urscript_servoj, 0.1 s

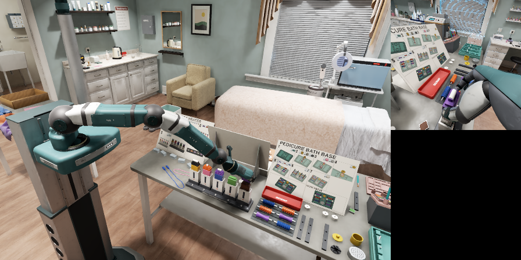R joints -35 83 50 0 49, 684 485 188, -1 55 -84, 100 -3 -2, 25, tips 16 20 124, 15 74 125, 6 45 63. Torso joints 904. Base. Camera 906 -468 958, -43 77 -46, 87 49 1
servoj([-0.6152, 1.4496, 0.8719, -0.0004, 0.8480])
rq_move(189)
set_thumb([0.016, 0.020, 0.124])
set_index([0.015, 0.074, 0.125])
set_middle([0.006, 0.045, 0.063])
set_torso([0.904])
set_base([0.000, 0.000, 0.0000])

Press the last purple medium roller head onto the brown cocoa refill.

servoj([-0.6161, 1.4487, 0.8715, 0.0009, 0.8487])
rq_move(229)
set_thumb([0.017, 0.045, 0.118])
set_index([0.018, 0.048, 0.118])
set_base([0.000, 0.000, -0.0003])
